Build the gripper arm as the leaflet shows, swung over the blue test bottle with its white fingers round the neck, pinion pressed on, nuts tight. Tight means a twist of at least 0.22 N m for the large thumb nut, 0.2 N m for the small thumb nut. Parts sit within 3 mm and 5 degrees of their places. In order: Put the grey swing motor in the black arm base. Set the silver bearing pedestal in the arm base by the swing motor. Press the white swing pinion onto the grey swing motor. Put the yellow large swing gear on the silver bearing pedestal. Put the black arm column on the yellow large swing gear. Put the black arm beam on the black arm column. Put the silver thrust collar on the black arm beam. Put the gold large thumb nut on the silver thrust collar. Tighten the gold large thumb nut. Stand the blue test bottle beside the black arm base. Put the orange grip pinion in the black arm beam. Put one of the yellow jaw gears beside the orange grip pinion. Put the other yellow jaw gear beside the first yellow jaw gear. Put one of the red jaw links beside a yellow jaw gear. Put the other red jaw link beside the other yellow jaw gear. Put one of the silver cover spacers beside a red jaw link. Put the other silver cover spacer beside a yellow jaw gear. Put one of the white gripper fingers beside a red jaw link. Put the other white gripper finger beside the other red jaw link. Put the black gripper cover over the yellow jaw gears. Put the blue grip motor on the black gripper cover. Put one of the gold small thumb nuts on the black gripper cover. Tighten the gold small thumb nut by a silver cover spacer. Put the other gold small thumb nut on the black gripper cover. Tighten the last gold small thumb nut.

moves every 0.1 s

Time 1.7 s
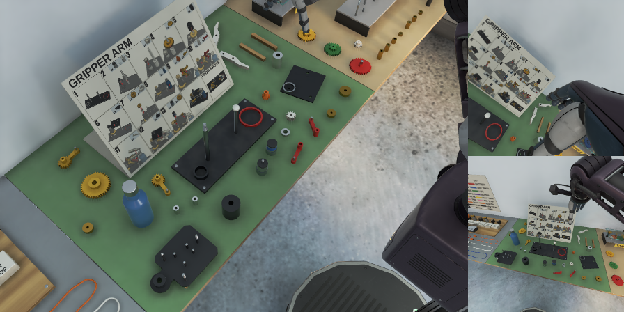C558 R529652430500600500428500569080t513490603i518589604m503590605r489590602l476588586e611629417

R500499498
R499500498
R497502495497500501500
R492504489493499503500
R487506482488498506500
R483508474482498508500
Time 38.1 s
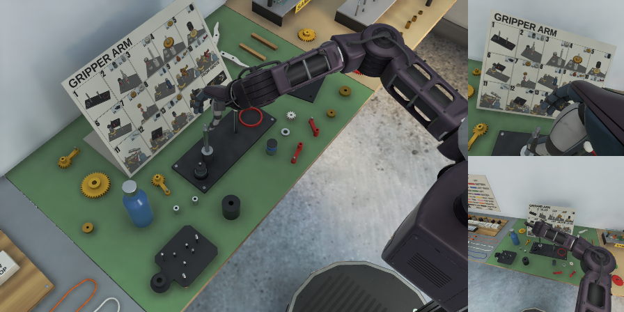C558 R486706408465591480451500587044t512511604i520567605m506568605r492534556l482533550e577666420

hold
hold
R500497499
R500490499e500490500
R500482498e500481500
R500476498e500476500
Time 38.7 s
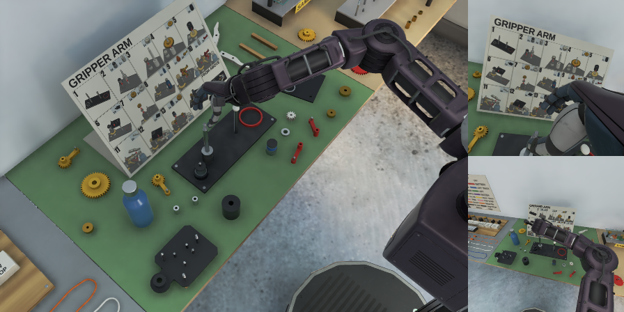C558 R486702408464591480451500587044t512511604i520567605m506568605r492534556l482533550e577662420

R500475498e500476500
R500477499e500477500
R500482499e500481500
R501491499
hold
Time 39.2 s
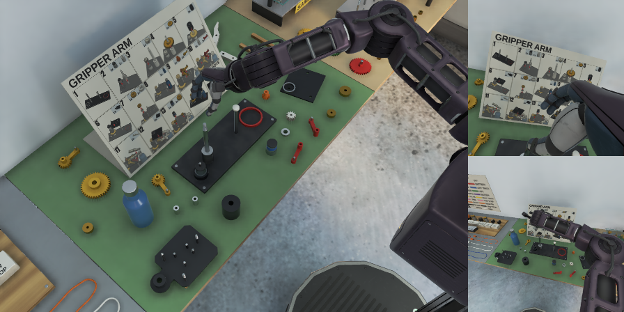C558 R486692408465591480451500587044t512511604i520567605m506568605r492534556l482533550e577652420

hold
hold
hold
B500501500
B501506498
B503515495
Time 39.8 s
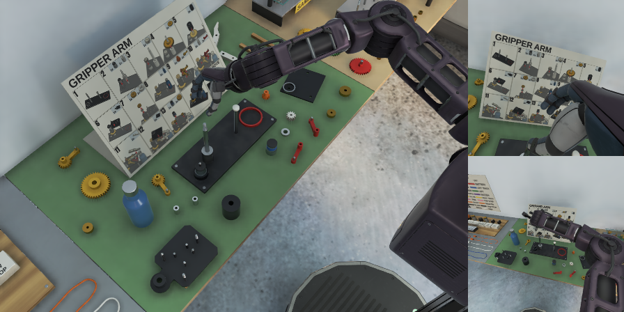C558 R486692408464591480451500587044t512511604i520567605m506568605r492534556l482533550e577652420

B506524491
B508532488
B509539486
B511547483
B513552481
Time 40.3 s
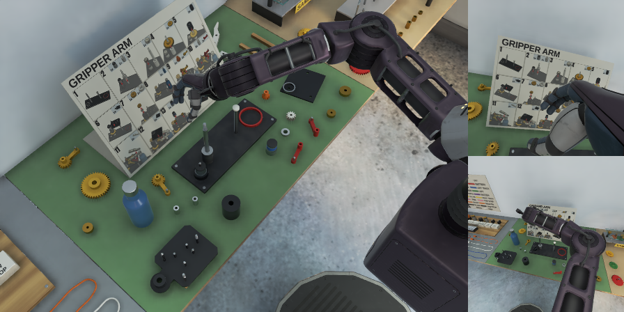C558 R474692403464591482455500589044t512511604i520567605m506568605r492534556l482533550e565652411

B514558479
B515562478
B516565477
B517568476
B517569475
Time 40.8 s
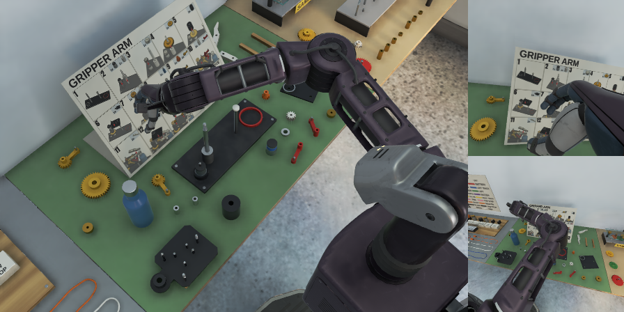C558 R452692396462591485463500593044t512511604i520567605m506568605r492534556l482533550e544652396

B517568475
B517568476
B516565477
B515562478
B514557479
